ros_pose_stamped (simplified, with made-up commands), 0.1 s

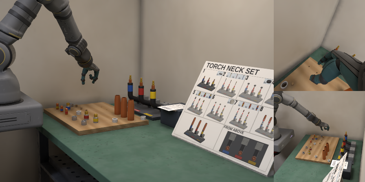R 480 225 140, -6 41 -91, 99 15 0, 25, tips 13 14 104, 13 65 105, 5 37 62. Base. Camera -169 -1265 396, 51 84 -18, 86 -52 1
pose: {position: {x: 0.4795, y: 0.2252, z: 0.1404}, orientation: {x: -0.638, y: -0.741, z: -0.137, w: 0.161}}
gripper: {position: 0.0246}
thumb: {thumb_x: 0.0126, thumb_y: 0.0136, thumb_z: 0.1043}
index: {index_x: 0.0126, index_y: 0.0650, index_z: 0.1055}
middle: {middle_x: 0.0051, middle_y: 0.0366, middle_z: 0.0622}
base: {forward: 0.0000, left: 0.0000, turn_left: 0.000}

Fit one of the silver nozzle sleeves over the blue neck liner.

pose: {position: {x: 0.4571, y: 0.2508, z: 0.1271}, orientation: {x: -0.635, y: -0.742, z: -0.140, w: 0.163}}
gripper: {position: 0.0249}
thumb: {thumb_x: 0.0124, thumb_y: 0.0138, thumb_z: 0.1043}
middle: {middle_x: 0.0048, middle_y: 0.0367, middle_z: 0.0617}
